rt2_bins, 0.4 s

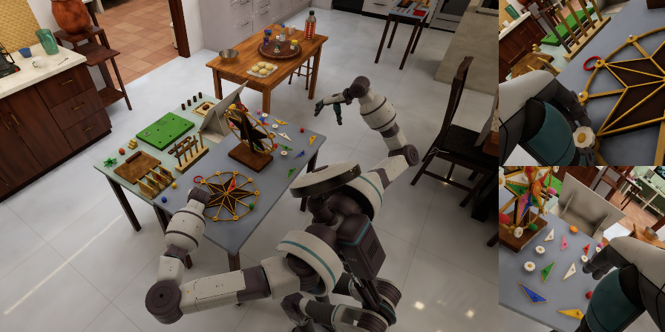R 442 -626 1090, 0 0 -100, 100 0 0, 119, tips 21 -14 152, 30 130 154, 6 130 155. L 739 130 839, 3 -2 -100, -93 37 -3, 30, tips 21 -31 153, 34 -81 155, 9 -82 154. Base. Camera -61 690 2085, 44 -54 -71, -79 -62 -2

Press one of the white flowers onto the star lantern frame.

0 128 128 128 128 128 128 0 128 128 128 128 128 128 128 128 128 128 128 121 128 128 128 225 130 121 125 128 131 126 128 131 126 128 128 128
